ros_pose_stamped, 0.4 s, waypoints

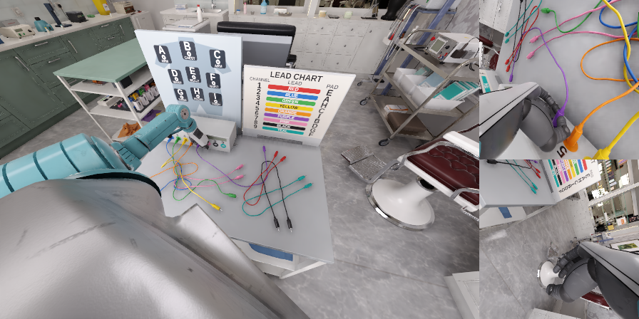R 429 -339 179, 24 -34 -91, 82 57 0, 24, tips 15 27 124, 21 66 125, 4 66 125. L 390 595 33, 14 51 -85, -39 82 42, 1, tips 19 -36 105, 18 -58 107, 7 -45 63. Base. Head 43 50. Camera 109 52 601, 47 44 -76, 68 -73 0
right_pose: {position: {x: 0.4286, y: -0.3392, z: 0.1786}, orientation: {x: 0.453, y: 0.865, z: -0.099, w: 0.191}}
right_gripper: {position: 0.0241}
right_thumb: {thumb_x: 0.0152, thumb_y: 0.0272, thumb_z: 0.1240}
right_index: {index_x: 0.0210, index_y: 0.0662, index_z: 0.1252}
right_middle: {middle_x: 0.0042, middle_y: 0.0663, middle_z: 0.1250}
left_pose: {position: {x: 0.3899, y: 0.5947, z: 0.0333}, orientation: {x: -0.176, y: 0.946, z: 0.246, w: 0.120}}
left_gripper: {position: 0.0007}
left_thumb: {thumb_x: 0.0192, thumb_y: -0.0359, thumb_z: 0.1052}
left_index: {index_x: 0.0183, index_y: -0.0584, index_z: 0.1074}
left_middle: {middle_x: 0.0067, middle_y: -0.0448, middle_z: 0.0626}
base: {forward: 0.0000, left: 0.0000, turn_left: 0.000}
head: {pan: 0.752, tilt: 0.871}

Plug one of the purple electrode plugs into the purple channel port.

right_pose: {position: {x: 0.4295, y: -0.3388, z: 0.1786}, orientation: {x: 0.453, y: 0.865, z: -0.099, w: 0.191}}
right_gripper: {position: 0.0239}
right_thumb: {thumb_x: 0.0152, thumb_y: 0.0268, thumb_z: 0.1241}
right_index: {index_x: 0.0211, index_y: 0.0663, index_z: 0.1256}
right_middle: {middle_x: 0.0042, middle_y: 0.0669, middle_z: 0.1251}
left_pose: {position: {x: 0.3988, y: 0.6030, z: 0.0373}, orientation: {x: -0.180, y: 0.944, z: 0.248, w: 0.124}}
left_gripper: {position: 0.0001}
left_thumb: {thumb_x: 0.0197, thumb_y: -0.0521, thumb_z: 0.0959}
left_index: {index_x: 0.0226, index_y: -0.0412, index_z: 0.0959}
left_middle: {middle_x: 0.0067, middle_y: -0.0443, middle_z: 0.0629}
base: {forward: 0.0002, left: 0.0000, turn_left: 0.000}
